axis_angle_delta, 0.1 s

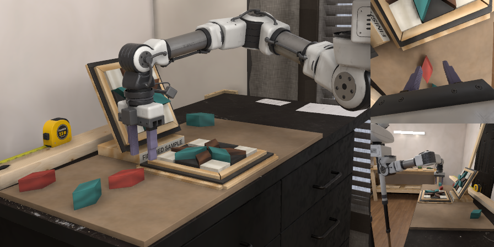R 680 218 93, 0 -1 -100, -99 12 0, 52. Base. Camera -95 1076 460, 58 -77 -25, -80 -59 -4

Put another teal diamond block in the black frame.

position: 1.1 5.2 0.0; rotation: 0.26 -0.18 -0.95 1.6
base: 0.0 0.0 0.0
